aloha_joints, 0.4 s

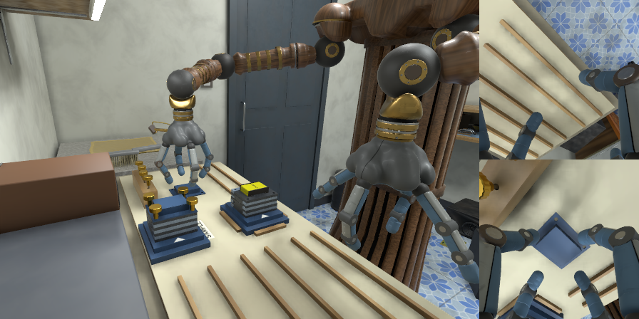R joints 31 82 -97 86 83 -83 -127, 743 -111 74, -1 0 -100, -100 -5 1, 84, tips 0 -53 180, 51 0 179, 0 51 179, -51 0 179. L joints 77 95 -105 123 86 -74 50, 531 409 114, 0 0 -100, -100 -6 0, 88, tips 0 54 179, 146 0 158, 0 -54 179, -146 0 157. Torso joints 366. Camera 951 688 391, -42 -85 -31, -90 44 2
[1.342, 1.660, -1.836, 2.151, 1.499, -1.295, 0.865, 0.45, 0.000, 0.054, 0.179, 0.146, 0.000, 0.158, 0.000, -0.054, 0.179, -0.146, 0.000, 0.157, 0.538, 1.434, -1.691, 1.509, 1.447, -1.441, -2.208, 0.43, 0.000, -0.053, 0.180, 0.051, 0.000, 0.179, 0.000, 0.051, 0.179, -0.051, 0.000, 0.179, 0.366]

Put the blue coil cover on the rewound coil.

[1.342, 1.660, -1.836, 2.151, 1.499, -1.295, 0.865, 0.45, 0.000, 0.055, 0.179, 0.146, 0.000, 0.157, 0.000, -0.054, 0.179, -0.146, 0.000, 0.158, 0.538, 1.426, -1.696, 1.505, 1.438, -1.435, -2.211, 0.42, 0.000, -0.052, 0.179, 0.051, 0.000, 0.179, 0.000, 0.051, 0.179, -0.051, 0.000, 0.179, 0.366]
